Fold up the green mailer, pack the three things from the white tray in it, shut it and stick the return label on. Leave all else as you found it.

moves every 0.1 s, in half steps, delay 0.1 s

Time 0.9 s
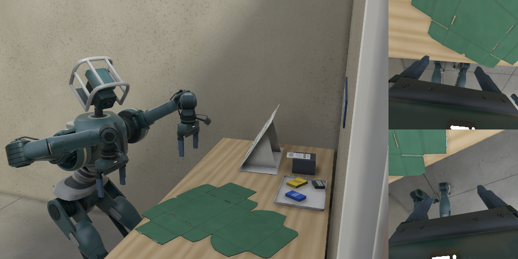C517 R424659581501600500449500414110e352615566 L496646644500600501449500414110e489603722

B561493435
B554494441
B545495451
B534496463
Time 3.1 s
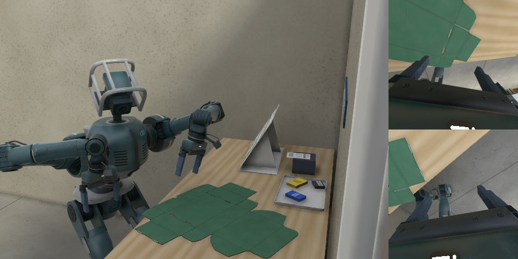C517 R421659554501600500430500428110e346615556 L491647590469594485452471417110e522607671

L431468459492460560500e514524504
L432456456497456569500e515526507
L438442454502452576500e515530507
L449428452508450583500e516532508
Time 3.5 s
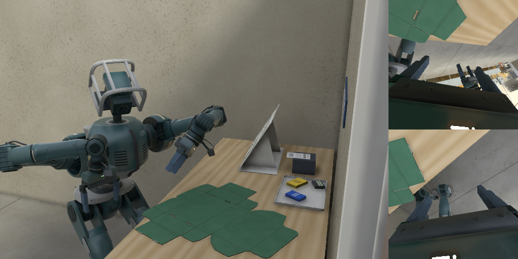C517 R421659554501600500430500428110e347616556 L476639581438572468496456410110e525611672

L465418451514448590500e517534510
L486412449519446597500e517538510
L508410449527446605500e516538512
L538410447534448613500e516538514
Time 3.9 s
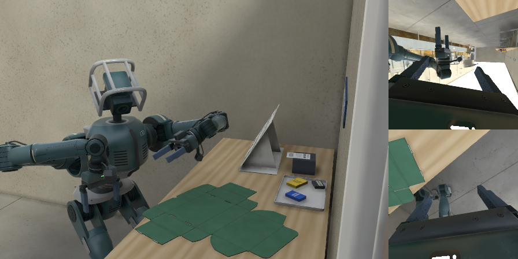C517 R421659554500600500430500428110e346615556 L470622571421529445552484416110e528618673

L564418448539450617500
L587436450543452621500
L608460453546456625500
L628488458548456630500
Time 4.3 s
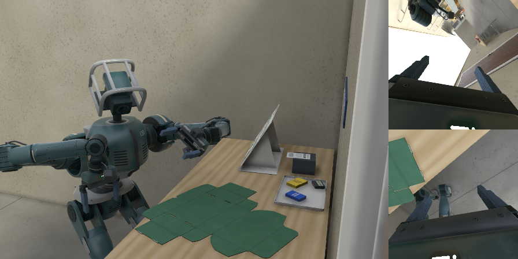C517 R421659554501600500430501428110e346615556 L484607560440488421560559446110e531626676

L637518466548458630500
L639546476548458630500
L638570487546456625500
L632590499545454618500
